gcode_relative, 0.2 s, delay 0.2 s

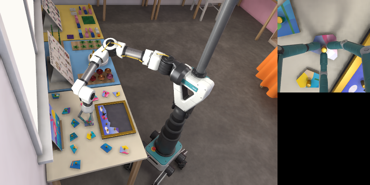R 500 -420 23, 0 0 -100, -81 59 0, 15, tips 0 -15 199, 12 7 199, -11 7 200. Base. Camera 1061 311 1328, -58 -39 -72, -67 72 16

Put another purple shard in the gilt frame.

G91 G1 X0.0 Y0.0 Z0.0 A0.0 B0.0 C0.0 S0.0
M100 (thumb) 0.0 4.3 -1.6
M100 (index) -6.6 -3.3 -2.8
M100 (middle) 5.7 -3.2 -2.2
